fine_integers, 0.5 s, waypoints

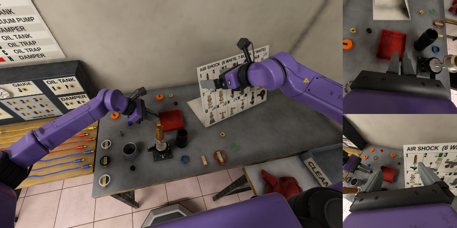R 517 -266 288, 71 34 -62, 43 -90 0, 94. L 522 -33 107, 0 -71 -71, -100 2 -1, 12. Base. Camera 123 -16 651, 59 -13 -80, -22 -98 0
51723,-26623,28822,-25967,-5786,-12664,9400,52224,-3265,10737,17430,-17780,7328,1206,0,0,0

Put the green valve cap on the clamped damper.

51709,-26636,28830,-25982,-5783,-12664,9400,42524,4517,10711,17371,-17791,7224,0,2,0,2
